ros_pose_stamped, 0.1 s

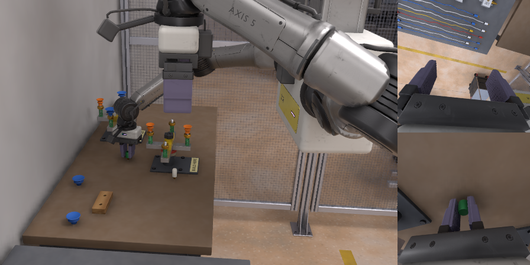R 564 -378 877, 0 0 -100, 97 -26 0, 18. L 380 440 1387, 0 0 -100, 0 -100 0, 94. Base. Camera 379 1058 1592, -5 -92 -40, -100 4 4
right_pose: {position: {x: 0.5636, y: -0.3778, z: 0.8773}, orientation: {x: -0.794, y: -0.608, z: 0.001, w: 0.001}}
right_gripper: {position: 0.0175}
left_pose: {position: {x: 0.3802, y: 0.4396, z: 1.3868}, orientation: {x: -1.000, y: 0.000, z: 0.000, w: 0.000}}
left_gripper: {position: 0.0940}
base: {forward: 0.0000, left: 0.0000, turn_left: 0.000}

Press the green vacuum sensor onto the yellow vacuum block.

right_pose: {position: {x: 0.5636, y: -0.3778, z: 0.8893}, orientation: {x: -0.794, y: -0.608, z: 0.001, w: 0.001}}
right_gripper: {position: 0.0000}
